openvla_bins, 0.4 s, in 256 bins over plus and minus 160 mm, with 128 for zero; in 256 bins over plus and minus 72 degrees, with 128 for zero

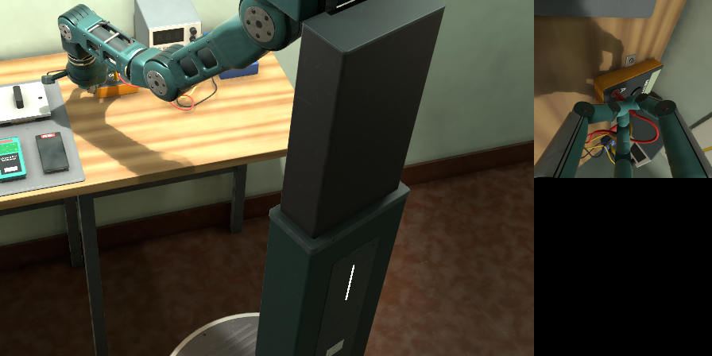R -389 -244 1988, 6 2 100, 18 -98 1, 0, tips 0 0 145, 10 6 150, -10 6 150. Base. Camera 1311, 8 -71 -70

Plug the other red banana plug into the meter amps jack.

127 127 127 128 128 128 38 128 128 128 128 128 128 128 128 128 128 128 128
